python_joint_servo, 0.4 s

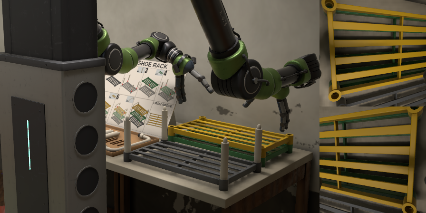R joints 5 26 69 64 -91 81, 658 -112 147, 19 39 -90, 10 -92 -38, 126, tips 0 -75 145, 12 74 147, -12 74 146. L joints 11 26 73 64 -98 82, 656 176 176, 20 -39 -90, -8 -92 38, 126, tips 0 75 145, 12 -74 147, -12 -74 147. Torso joints 672. Base. Camera -778 -906 541, 73 64 -22, 66 -75 1
right.servo_j([0.082, 0.449, 1.203, 1.111, -1.595, 1.406])
right.gripper.move(0.126)
right.move_thumb(0.000, -0.075, 0.145)
right.move_index(0.012, 0.074, 0.147)
right.move_middle(-0.012, 0.074, 0.146)
left.servo_j([0.197, 0.461, 1.266, 1.125, -1.714, 1.433])
left.gripper.move(0.126)
left.move_thumb(0.000, 0.075, 0.145)
left.move_index(0.012, -0.074, 0.147)
left.move_middle(-0.012, -0.074, 0.147)
torso.move(0.672)
base.move(0.000, 0.000, 0.000)

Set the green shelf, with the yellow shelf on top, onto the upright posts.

right.servo_j([0.071, 0.485, 0.992, 1.115, -1.500, 1.259])
left.servo_j([0.189, 0.487, 1.021, 1.108, -1.604, 1.244])
left.move_thumb(0.000, 0.075, 0.146)
left.move_middle(-0.012, -0.074, 0.146)
